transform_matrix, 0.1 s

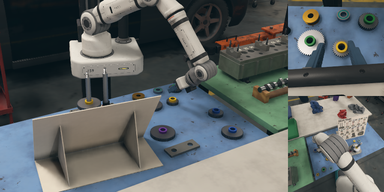R 397 309 91, -66 -34 -67, -45 89 0, 48. Base. Camera 1887 -135 902, -86 18 -48, 19 98 2
matrix: -0.595 -0.455 -0.662 0.397 -0.303 0.891 -0.339 0.309 0.744 -0.001 -0.668 0.091; gripper: 0.048
base: 0.000 0.000 0.000

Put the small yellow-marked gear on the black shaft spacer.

matrix: -0.597 -0.451 -0.664 0.387 -0.304 0.893 -0.333 0.317 0.743 0.003 -0.670 0.075
